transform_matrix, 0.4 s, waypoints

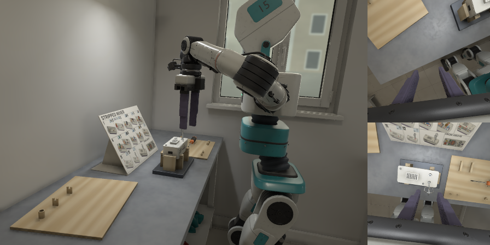R 425 -104 304, -1 0 -100, -4 -100 0, 45. L 324 317 308, 0 -1 -100, -31 -95 1, 55. Base. Camera 167 1175 486, 19 -96 -20, -98 -21 6
right matrix: 0.999 -0.040 -0.005 0.425 -0.040 -0.999 0.005 -0.104 -0.006 -0.004 -1.000 0.304; gripper: 0.045
left matrix: 0.949 -0.314 -0.002 0.324 -0.314 -0.949 -0.009 0.317 0.001 0.009 -1.000 0.308; gripper: 0.055
base: 0.000 0.000 0.000

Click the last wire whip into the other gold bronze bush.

right matrix: 0.880 -0.475 0.002 0.456 -0.475 -0.880 -0.001 -0.237 0.002 0.000 -1.000 0.286; gripper: 0.051
left matrix: 0.949 -0.314 -0.002 0.323 -0.314 -0.949 -0.009 0.317 0.001 0.009 -1.000 0.308
